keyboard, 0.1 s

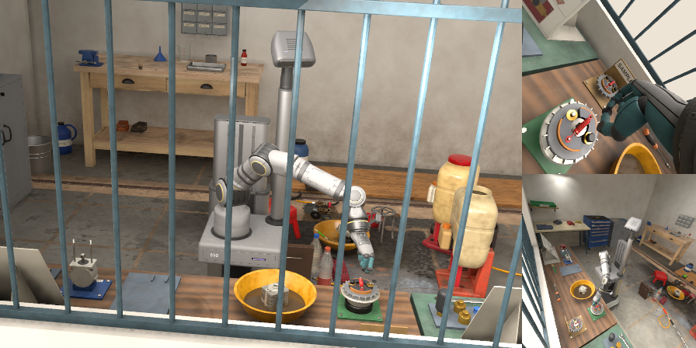R 346 855 1505, 0 100 0, 16 0 -99, 4, tips 14 26 90, 15 49 91, 5 37 53. Base. Camera 1796, 2 35 94, 100 -5 0

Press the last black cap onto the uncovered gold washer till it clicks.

> d5 f9 w3 x4
